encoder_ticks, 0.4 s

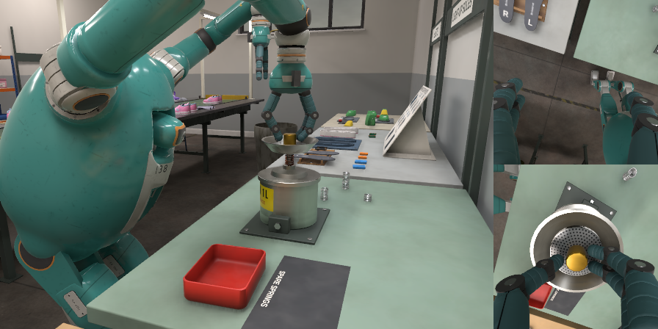R joints 137 57 -96 106 117 -80 57, 446 -75 202, 0 0 -100, 96 27 0, 29, tips 0 -24 145, 12 23 147, -12 23 147. L joints 158 106 -102 115 -60 110 -47, 353 361 321, 0 0 -100, 0 -100 0, 126, tips 0 75 145, 12 -74 147, -12 -74 147. Torso joints 412. Base. Camera 440 -880 333, -10 97 -24, 99 11 -1
3612,2693,960,3259,3375,1140,2702,29,0,-24,145,12,23,147,-12,23,147,3850,3257,886,3359,1370,3300,1514,126,0,75,145,12,-74,147,-12,-74,147,412,0,0,2048

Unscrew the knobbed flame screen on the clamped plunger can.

3674,2681,875,3255,3418,1191,3272,29,0,-23,145,12,22,146,-12,23,147,3849,3257,885,3359,1370,3298,1513,126,0,75,145,12,-74,147,-12,-74,147,413,0,0,2048
